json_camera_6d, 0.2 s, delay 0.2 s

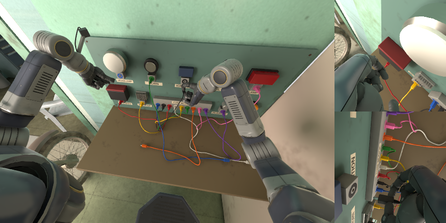R 69 -95 565, -73 -25 64, 33 69 64, 2, tips 17 34 106, 19 57 109, 7 45 61, -10 44 55, -22 43 50. L -255 -132 564, 66 37 65, 68 8 -73, 25, tips 16 -19 106, 17 -75 108, 6 -44 74, -10 -40 66, -21 -40 59. Base. Camera 654, 0 -65 -76
{"right": {"position": [0.069, -0.095, 0.565], "rotation": [0.604, -0.679, 0.417, 0.331, 0.690, 0.644], "gripper": 0.002, "thumb": [0.017, 0.034, 0.106], "index": [0.019, 0.057, 0.109], "middle": [0.007, 0.045, 0.061], "ring": [-0.010, 0.044, 0.055], "little": [-0.022, 0.043, 0.050]}, "left": {"position": [-0.255, -0.132, 0.564], "rotation": [0.324, -0.925, 0.201, 0.680, 0.079, -0.729], "gripper": 0.025, "thumb": [0.016, -0.019, 0.106], "index": [0.017, -0.075, 0.108], "middle": [0.006, -0.044, 0.074], "ring": [-0.010, -0.040, 0.066], "little": [-0.021, -0.040, 0.059]}, "base": [0.000, 0.000, 0.000]}

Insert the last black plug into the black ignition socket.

{"right": {"position": [0.071, -0.100, 0.569], "rotation": [0.620, -0.665, 0.416, 0.326, 0.701, 0.635], "gripper": 0.000, "thumb": [0.018, 0.048, 0.098], "index": [0.021, 0.041, 0.098], "middle": [0.006, 0.046, 0.061], "ring": [-0.010, 0.044, 0.055], "little": [-0.022, 0.043, 0.050]}, "left": {"position": [-0.255, -0.132, 0.563], "rotation": [0.324, -0.924, 0.201, 0.680, 0.079, -0.729], "gripper": 0.025, "thumb": [0.016, -0.019, 0.106], "index": [0.016, -0.075, 0.108], "middle": [0.006, -0.043, 0.074], "ring": [-0.010, -0.040, 0.065], "little": [-0.021, -0.040, 0.059]}, "base": [0.000, 0.000, 0.000]}
